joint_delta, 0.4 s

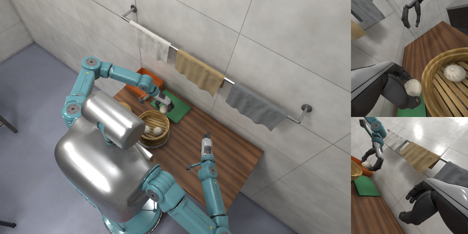R joints -15 73 -6 137 7 -20 55, 417 -232 212, 51 29 -81, 70 41 58, 36, tips 15 22 124, 21 72 126, 4 72 126. L joints 87 41 -97 106 78 -42 3, 463 81 160, 1 0 -100, -44 90 0, 44, tips 15 -17 124, 21 -77 125, 4 -76 126. Torso joints 367. Base. Camera -128 -382 1372, 42 27 -87, 62 -79 6

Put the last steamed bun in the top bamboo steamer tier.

R499503504503502498502501t500500500i500500500 L500566481610504506457485t499496500i500504500m500502499 T498 B500500500
